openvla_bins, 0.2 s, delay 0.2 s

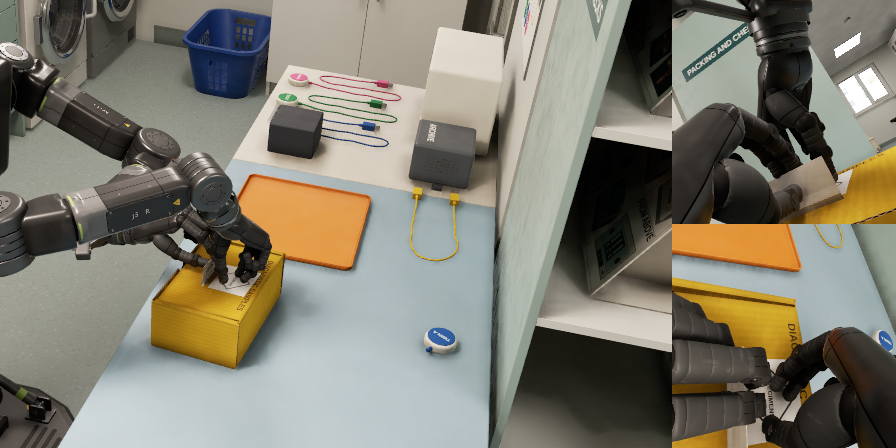R -173 85 1529, -22 87 44, 75 -14 65, 20, tips 15 30 124, 23 65 125, 6 65 125, -10 40 66, -21 39 60. L -214 57 1539, 77 63 12, -61 66 44, 10, tips 15 -36 123, 24 -61 125, 6 -62 126, -10 -40 66, -22 -39 60. Base. Camera 1853, 12 -85 -52

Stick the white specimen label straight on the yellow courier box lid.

128 128 128 128 128 128 66 128 128 128 128 128 128 128 128 128 128 128 128 128 128 128 118 126 130 128 128 128 42 128 128 128 128 128 128 128 128 128 128 128 128 128 128 128 128 128 128
